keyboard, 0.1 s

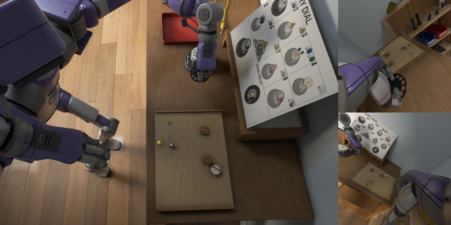R -188 530 136, 0 100 0, 100 0 -5, 96, tips 15 -12 123, 21 106 124, 4 106 125, -13 107 122. L 129 774 492, 0 100 0, -1 0 100, 13, tips 18 -27 107, 18 -65 109, 6 -44 65, -10 -42 58. Base. Camera 1732, 2 92 40, 100 -2 0

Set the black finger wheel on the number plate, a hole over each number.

L> d3 r1 w23 e7 x13
